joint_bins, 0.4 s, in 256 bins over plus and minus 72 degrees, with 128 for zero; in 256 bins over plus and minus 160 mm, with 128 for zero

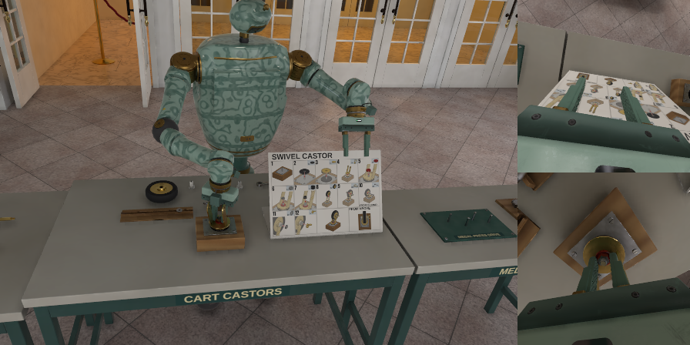R joints 62 24 -60 66 95 -114 107, 549 -206 92, -3 -1 -100, 58 81 -2, 21. L joints 61 40 -37 101 92 -118 -113, 569 260 300, 49 -10 -87, -19 -98 0, 60. Torso joints 421. Base. Camera 1600 -437 902, -82 28 -50, 29 95 6

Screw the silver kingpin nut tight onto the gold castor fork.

127 127 130 129 127 127 51 51 128 128 128 128 128 128 128 140 128 128 128 128
